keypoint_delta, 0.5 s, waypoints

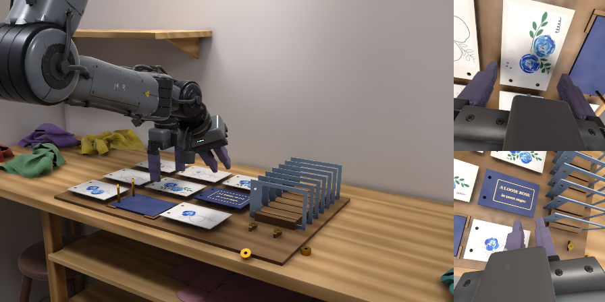R -15 310 1015, 36 79 50, 93 -31 -19, 20. L -157 391 1207, 0 100 0, -54 0 -84, 94. Base. Camera 452, 0 27 96, 100 0 0

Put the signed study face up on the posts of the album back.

R503510493513493504511485508 L504523511493494490493505489 B500500500
